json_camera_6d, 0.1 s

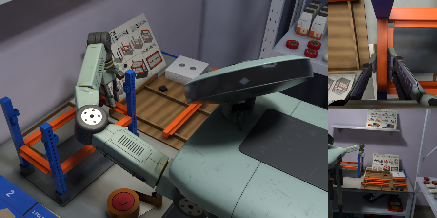R -198 -36 1410, 12 83 54, -60 50 -62, 22. Base. Camera 1043, 2 -78 -63
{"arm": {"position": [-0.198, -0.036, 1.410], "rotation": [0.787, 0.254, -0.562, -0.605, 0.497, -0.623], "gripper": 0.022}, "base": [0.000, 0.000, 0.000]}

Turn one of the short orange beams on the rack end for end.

{"arm": {"position": [-0.198, -0.027, 1.418], "rotation": [0.785, 0.253, -0.565, -0.607, 0.496, -0.621], "gripper": 0.012}, "base": [0.000, 0.000, 0.000]}
